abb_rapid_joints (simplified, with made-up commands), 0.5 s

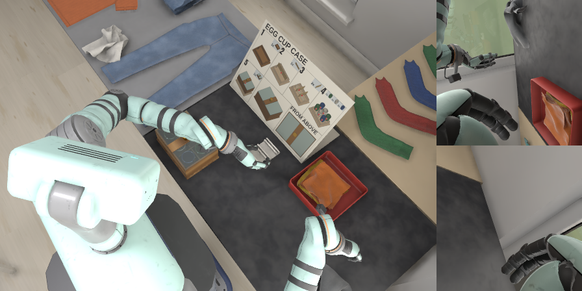R joints 23 23 -22 101 38 -128 119, 475 -272 143, 0 -1 -100, 62 -79 1, 42, tips 12 12 104, 18 67 105, 3 67 105. L joints 26 43 -45 119 42 -49 -29, 450 80 204, 77 -3 -64, 3 100 0, 37, tips 13 -15 104, 18 -64 105, 3 -64 105. Torso joints 341. Base. Camera 87 -229 1228, 24 36 -90, 82 -57 0
T_ROB_R: MoveAbsJ [22.9,23.3,-21.7,101.1,38.4,-128.2,119.5], v10, fine, tool0;
T_ROB_R: g_MoveTo 42.5;
T_ROB_R: Set_thumb [12.2,11.9,104.3];
T_ROB_R: Set_index [18.1,66.8,105.4];
T_ROB_R: Set_middle [3.1,67.2,105.4];
T_ROB_L: MoveAbsJ [26.4,42.9,-44.9,119.3,42.3,-49.3,-28.9], v10, fine, tool0;
T_ROB_L: g_MoveTo 37.1;
T_ROB_L: Set_thumb [12.7,-14.5,104.3];
T_ROB_L: Set_index [17.8,-64.3,105.5];
T_ROB_L: Set_middle [3.2,-64.2,105.4];
Set_torso [341.1];
Set_base [0.0,0.0,0.0];

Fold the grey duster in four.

T_ROB_R: MoveAbsJ [21.7,14.0,-15.6,93.8,31.0,-137.2,134.6], v80, fine, tool0;
T_ROB_R: g_MoveTo 43.2;
T_ROB_R: Set_thumb [12.3,12.3,104.3];
T_ROB_R: Set_index [18.1,67.0,105.4];
T_ROB_R: Set_middle [3.1,67.3,105.4];
T_ROB_L: Set_thumb [12.7,-14.3,104.3];
T_ROB_L: Set_index [17.8,-63.5,105.5];
T_ROB_L: Set_middle [3.3,-64.2,105.4];
Set_base [0.0,0.2,0.0];
